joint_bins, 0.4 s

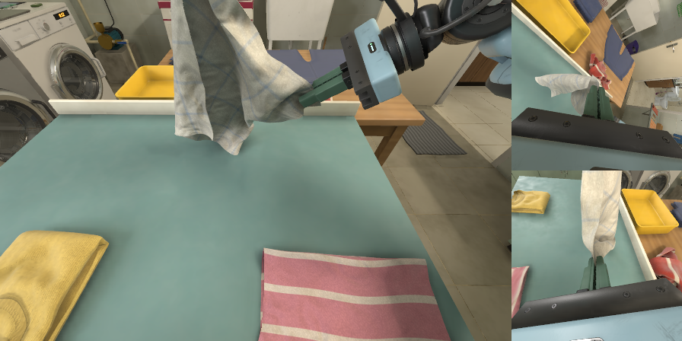R joints 132 47 -78 101 -64 56 -46, 568 -87 970, 18 76 -62, 96 0 29, 2. L joints 144 24 -56 95 71 -101 95, 582 90 1159, 71 -21 -67, 27 -80 54, 2. Torso joints 251. Base. Head 0 48. Camera 239 0 1148, 67 0 -74, 0 -100 0

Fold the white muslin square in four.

152 132 127 131 111 149 141 0 118 134 142 129 137 128 159 0 128 128 128 128 128 128
